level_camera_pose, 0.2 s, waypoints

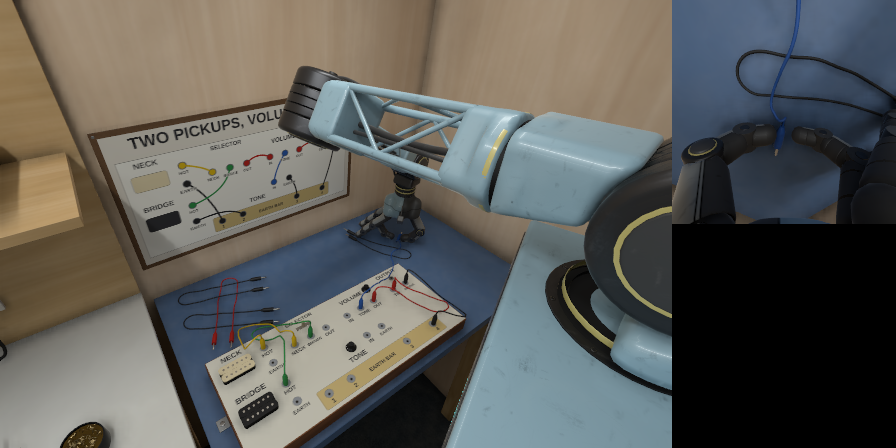R 214 721 916, -1 100 0, -96 -1 28, 18, tips 0 -22 158, 30 124 157, 0 20 160, -30 125 157. Base. Camera 724, 1 59 81, 100 -2 0
R553680479499600500404499528018t500500500i500500500m500500500r500500500 B500500500

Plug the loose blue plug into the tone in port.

R553681479499600500404499528019t500500501m500501501
